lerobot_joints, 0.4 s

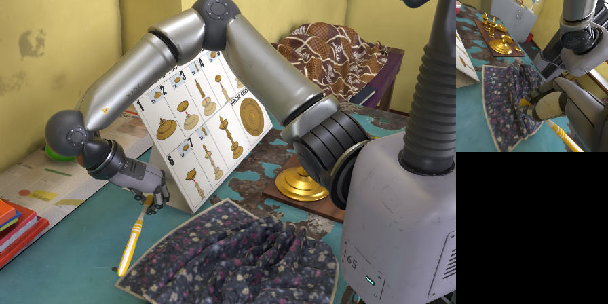R joints 154 50 11 102 141 100 51, 330 -312 166, -13 -23 -97, -87 50 -1, 6, tips 13 28 105, 18 47 106, 4 47 106, -10 41 102. Torso joints 676. Base. Camera 521 375 734, -37 -75 -55, -90 44 1
{"j1.pos": 154.2, "j2.pos": 50.2, "j3.pos": 10.9, "j4.pos": 102.4, "j5.pos": 141.3, "j6.pos": 100.5, "j7.pos": 51.0, "grip.pos": 8, "thumb_x.pos": 13.0, "thumb_y.pos": 28.0, "thumb_z.pos": 104.8, "index_x.pos": 17.8, "index_y.pos": 47.1, "index_z.pos": 105.9, "middle_x.pos": 4.3, "middle_y.pos": 46.7, "middle_z.pos": 105.8, "ring_x.pos": -10.1, "ring_y.pos": 40.8, "ring_z.pos": 102.1, "t1.pos": 675.8, "forward.pos": 0.0, "left.pos": 0.0, "turn_left.pos": 0.0}

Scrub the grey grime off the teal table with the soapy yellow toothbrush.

{"j1.pos": 154.1, "j2.pos": 50.1, "j3.pos": 11.1, "j4.pos": 102.4, "j5.pos": 141.7, "j6.pos": 100.6, "j7.pos": 51.2, "grip.pos": 0, "thumb_x.pos": 14.4, "thumb_y.pos": 48.3, "thumb_z.pos": 96.3, "index_x.pos": 16.8, "index_y.pos": 34.6, "index_z.pos": 100.9, "middle_x.pos": 4.3, "middle_y.pos": 39.7, "middle_z.pos": 102.6, "ring_x.pos": -9.8, "ring_y.pos": 39.1, "ring_z.pos": 101.3, "t1.pos": 675.8, "forward.pos": 0.0, "left.pos": 0.1, "turn_left.pos": 0.0}
